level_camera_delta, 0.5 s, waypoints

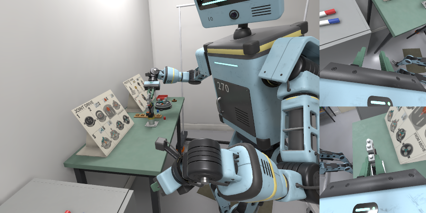R -92 351 1221, -17 64 -75, -98 0 22, 14. L -21 383 430, -46 71 53, 75 0 66, 41. Base. Camera 1354, -2 33 94, 100 7 0

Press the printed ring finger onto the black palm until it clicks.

R500498500501500499486 L500499500500500500500 B500500500
